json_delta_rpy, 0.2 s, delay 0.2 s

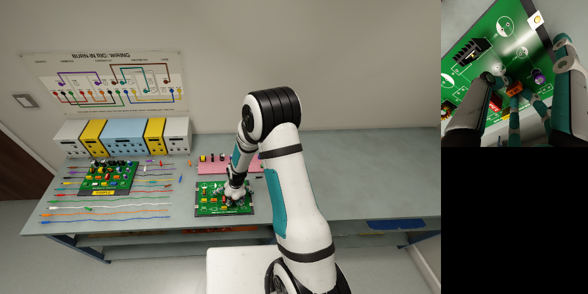R 455 100 31, 0 0 -100, -100 0 0, 25, tips 0 -21 146, 97 -32 141, 12 16 146, -12 16 146, -99 -32 140. Base. Camera 21 185 921, 66 -3 -75, -4 -100 0

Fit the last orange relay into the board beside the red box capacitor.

{"arm": {"position": {"x": 2.4, "y": -1.6, "z": 14.2}, "rotation": {"roll": -0.1, "pitch": 0.0, "yaw": -1.3}, "grip": 0.15, "thumb": {"thumb_x": 0.0, "thumb_y": 4.8, "thumb_z": -1.4}, "index": {"index_x": -0.3, "index_y": 0.4, "index_z": 0.7}, "middle": {"middle_x": -1.9, "middle_y": -2.4, "middle_z": -2.1}, "ring": {"ring_x": 1.9, "ring_y": -2.8, "ring_z": -2.1}, "little": {"little_x": -0.3, "little_y": 0.1, "little_z": 0.2}}}
